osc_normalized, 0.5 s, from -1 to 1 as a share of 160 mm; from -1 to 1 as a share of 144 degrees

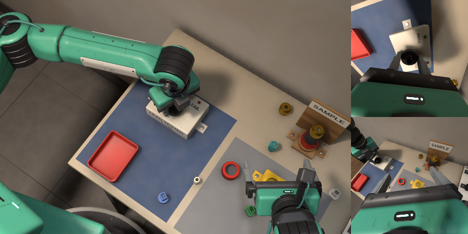R 391 -414 215, 75 27 -61, 35 -94 2, 110. L 504 -149 65, 0 0 -100, 78 -62 0, 45. Camera 76 -312 1152, 34 13 -93, 34 -94 0

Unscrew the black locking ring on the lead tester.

[-0.001, 0.002, 0.001, 0.000, 0.000, 0.000, -1.00, -0.001, 0.003, -0.008, 0.000, 0.000, -0.002, -0.09]
